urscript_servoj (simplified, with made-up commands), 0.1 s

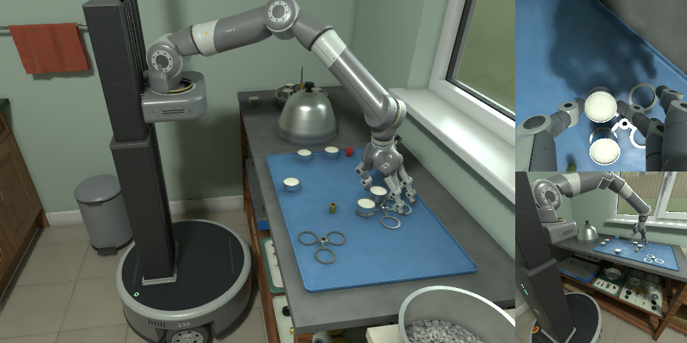R joints 17 66 -32 68 30 65 -21, 669 -358 822, 14 10 -99, 56 -83 0, 46, tips 0 -37 176, 30 95 177, 0 33 178, -30 95 176. Torso joints 783. Base. Camera 178 -1257 1508, 11 84 -54, 99 -14 -2
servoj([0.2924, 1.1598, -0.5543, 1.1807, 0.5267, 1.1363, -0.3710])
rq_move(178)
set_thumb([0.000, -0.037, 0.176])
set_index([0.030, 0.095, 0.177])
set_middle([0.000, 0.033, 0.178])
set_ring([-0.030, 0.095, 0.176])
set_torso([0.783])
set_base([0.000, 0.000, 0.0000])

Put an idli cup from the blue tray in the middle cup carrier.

servoj([0.2935, 1.1617, -0.5537, 1.1784, 0.5274, 1.1355, -0.3708])
rq_move(202)
set_thumb([0.000, -0.031, 0.174])
set_index([0.030, 0.094, 0.177])
set_middle([0.000, 0.025, 0.176])
set_base([0.000, 0.000, 0.0004])
